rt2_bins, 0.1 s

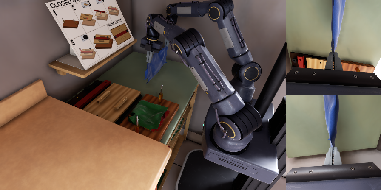R 560 -368 175, 12 -6 -99, 99 1 12, 2. L 564 -100 176, 12 0 -99, -99 0 -12, 2. Base. Camera 161 797 680, 35 -71 -61, -89 -45 1

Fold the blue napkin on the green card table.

0 120 128 123 128 125 128 255 121 128 123 128 126 128 254 128 128 128
